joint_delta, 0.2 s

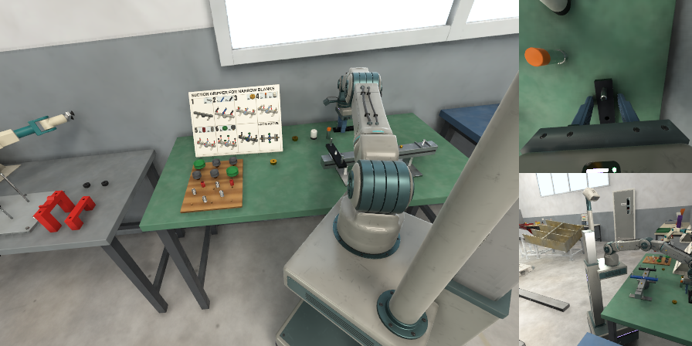R joints 59 73 2 41 -2 67 -102, 428 -608 815, 0 0 -100, 69 -72 0, 44. Torso joints 514. Base. Camera -33 451 1451, 56 -54 -63, -74 -66 -9

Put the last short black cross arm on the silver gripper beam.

R501498500504500498500460
